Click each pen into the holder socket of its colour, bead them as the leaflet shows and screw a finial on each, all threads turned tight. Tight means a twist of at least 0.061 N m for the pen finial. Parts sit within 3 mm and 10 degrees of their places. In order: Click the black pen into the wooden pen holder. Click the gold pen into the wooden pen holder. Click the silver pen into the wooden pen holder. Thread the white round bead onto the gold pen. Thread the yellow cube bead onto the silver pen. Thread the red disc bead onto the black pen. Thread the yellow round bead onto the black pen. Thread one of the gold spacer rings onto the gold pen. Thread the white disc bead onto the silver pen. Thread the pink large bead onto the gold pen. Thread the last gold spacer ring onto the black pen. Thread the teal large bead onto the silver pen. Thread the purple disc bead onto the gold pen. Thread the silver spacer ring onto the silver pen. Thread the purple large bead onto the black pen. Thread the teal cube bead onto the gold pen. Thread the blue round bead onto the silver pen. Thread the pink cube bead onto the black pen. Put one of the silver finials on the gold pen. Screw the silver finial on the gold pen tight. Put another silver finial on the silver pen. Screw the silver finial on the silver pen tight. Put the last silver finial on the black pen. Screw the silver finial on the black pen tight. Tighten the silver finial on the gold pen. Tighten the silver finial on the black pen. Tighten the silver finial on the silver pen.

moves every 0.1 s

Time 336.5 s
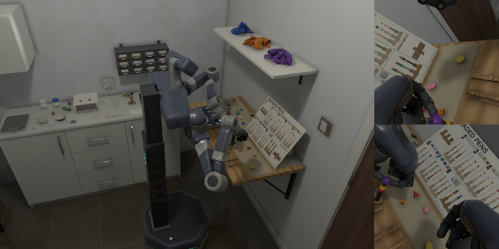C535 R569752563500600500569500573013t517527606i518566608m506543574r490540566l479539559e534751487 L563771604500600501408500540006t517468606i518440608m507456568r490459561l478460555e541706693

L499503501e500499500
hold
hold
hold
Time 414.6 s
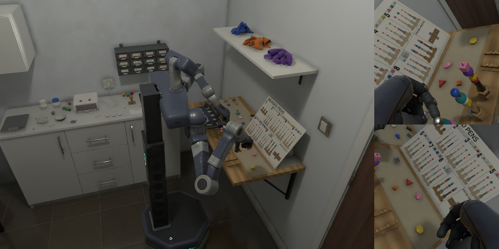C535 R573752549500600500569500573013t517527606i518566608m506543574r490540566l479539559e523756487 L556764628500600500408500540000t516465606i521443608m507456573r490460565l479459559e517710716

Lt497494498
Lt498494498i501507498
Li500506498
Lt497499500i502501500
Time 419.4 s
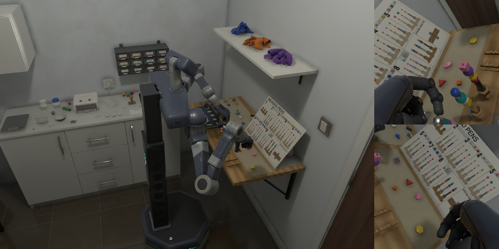C535 R573752549500600500569500573013t517527606i518566608m506543574r490540566l479539559e523756487 L556764628500600500408500540003t510466606i526441608m507456573r490460565l479459559e517710716

Lt509502500i492498500
Lt505499500i496502500
Lt502496499i499506499
Lt500494498i501508498
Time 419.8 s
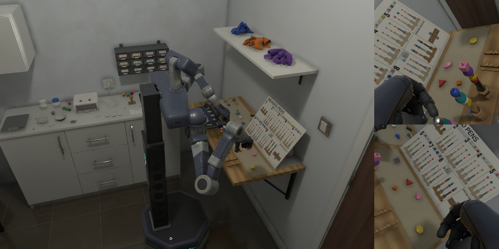C535 R573752549500600500569500573013t517527606i518566608m506543574r490540566l479539559e523756487 L556764628500600500408500540003t519467606i518441608m507456572r490460565l479459559e517710716

Li501507498
Lt499495499
Lt498495498
Lt498495498i502505498
Lt497495498i503506498
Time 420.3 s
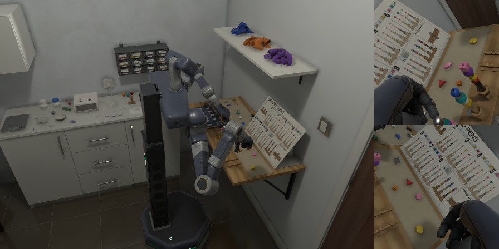C535 R573752549500600500569500573013t517527606i518566608m506543574r490540566l479539559e523756487 L556764628500600500408500540001t517465606i519443608m507456573r490460565l479459559e517710716

Lt497494498i503506498
Lt497494498
Lt498494498i501506497
Lt499494498
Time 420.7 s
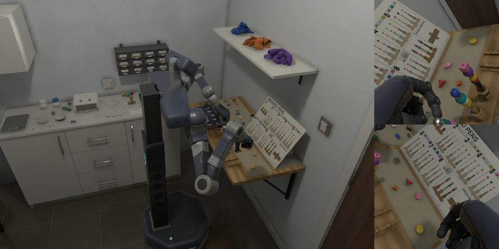C535 R573752549500600500569500573013t517527606i518566608m506543574r490540566l479539559e523756487 L556764628500600500408500540000t512464606i523444609m507456573r490460565l479459559e517710716

Lt498499500i503502499
Lt496502500i503499500
Li503498500
Lt499503500i501497500
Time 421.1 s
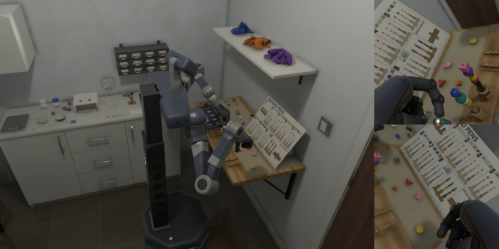C535 R573752549500600500569500573013t517527606i518566608m506543574r490540566l479539559e523756487 L556764628500600500408500540000t508465606i527444608m507456573r490460565l479459559e517710716

Lt505503500i497496500
Lt509503500i493496500
Lt510502500i491497500
Lt507500500i494500500
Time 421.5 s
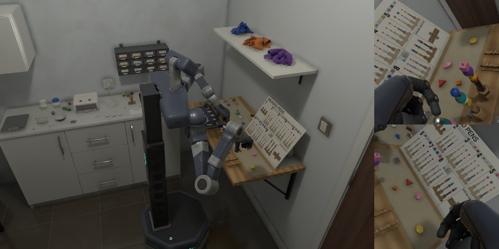C535 R573752549500600500569500573013t517527606i518566608m506543574r490540566l479539559e523756487 L556764628500600500408500540005t516468606i521439608m507456573r490460565l479459559e517710716

Lt503497499i498504499
Lt500495499i500507499
Lt500494498i501507498
Lt499495499i501506498
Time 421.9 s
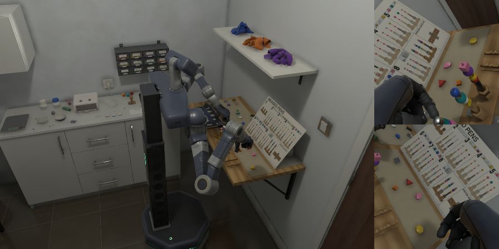C535 R573752549500600500569500573013t517527606i518566608m506543574r490540566l479539559e523756487 L556764628500600500408500540001t518466606i519443608m507456572r490460565l479459559e517710716

Lt498495499
hold
Lt497495498i502506498
Lt497495498i503506498
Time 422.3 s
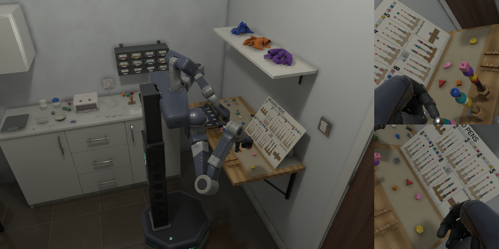C535 R573752549500600500569500573013t517527606i518566608m506543574r490540566l479539559e523756487 L556764628500600500408500540000t516465607i519443608m507456573r490460565l479459559e517710716

Lt497494498
Li502506497
Lt499493498i501506497
Li500506497
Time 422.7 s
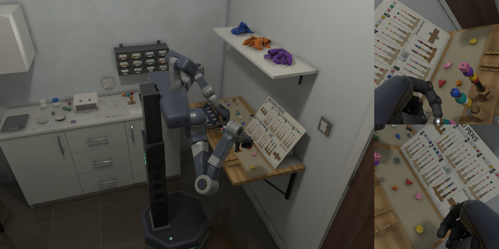C535 R573752549500600500569500573013t517527606i518566608m506543574r490540566l479539559e523756487 L556764628500600500408500540000t512464607i524445609m507456573r490460565l479459559e517710716

Lt497500500i503500500
Lt496502500i503498500
Lt497503500i502497500
Lt502504500i498496500
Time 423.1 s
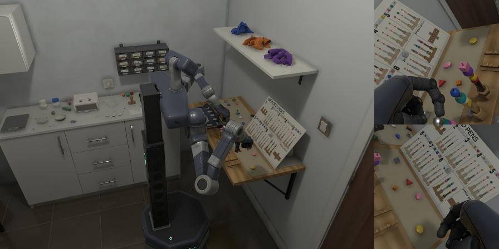C535 R573752549500600500569500573013t517527606i518566608m506543574r490540566l479539559e523756487 L556764628500600500408500540000t508464606i528443608m507456573r490460565l479459559e517710716

Lt507504500i494496500
Lt510503500i491496500
L499500500t508501499i493499499
Lt504498499i496502499
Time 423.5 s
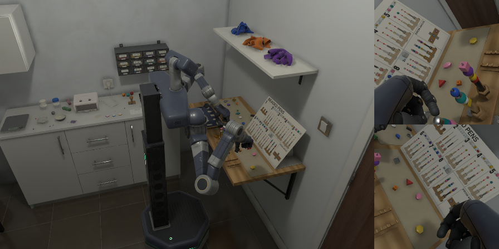C535 R573752549500600500569500573013t517527606i518566608m506543574r490540566l479539559e523756487 L556764628500600500408500540006t517468606i519439608m507456573r490460565l479459559e517710716

Lt502496499i500506499
Lt500494499i501508499
Lt499495499i501507498
hold
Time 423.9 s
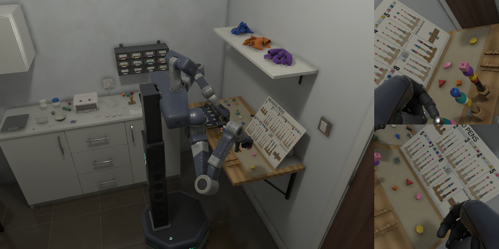C535 R573752549500600500569500573013t517527606i518566608m506543574r490540566l479539559e523756487 L556764628500600500408500540001t518466606i519443608m507456572r490460565l479459559e517710716

Lt498495499i501505498
Li502505498
Lt497495498i503506497
Lt497494498i503506497
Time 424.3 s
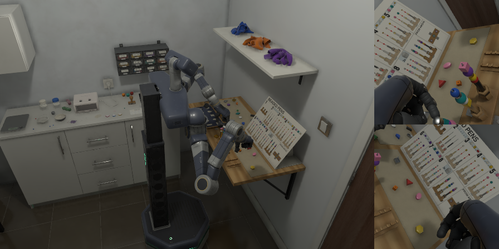C535 R573752549500600500569500573013t517527606i518566608m506543574r490540566l479539559e523756487 L556764628500600500408500540000t516465607i520443609m507456573r490460565l479459559e517710716

Lt497494498i502506497
Lt498494498i501507497
Lt499494498
Lt498499500i503501500
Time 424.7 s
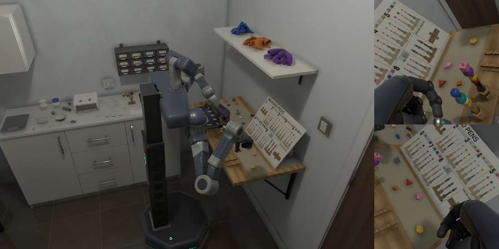C535 R573752549500600500569500573013t517527606i518566608m506543574r490540566l479539559e523756487 L556764628500600500408500540000t511464606i525445608m507456573r490460565l479459559e517710716

Lt496502500i503498500
L498500501i503497500
Lt500503500i500496500
Lt506503500i496496500
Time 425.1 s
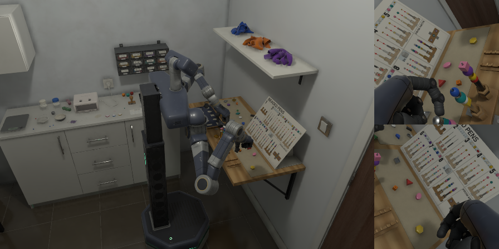C535 R573752549500600500569500573013t517527606i518566608m506543574r490540566l479539559e523756487 L556765628500600500408500540001t507465606i528443608m507456573r490460565l479459559e517710716

Lt510503500i492496500
Lt510502500i492497500
Lt506500499i495501499
Lt502497499i498505499
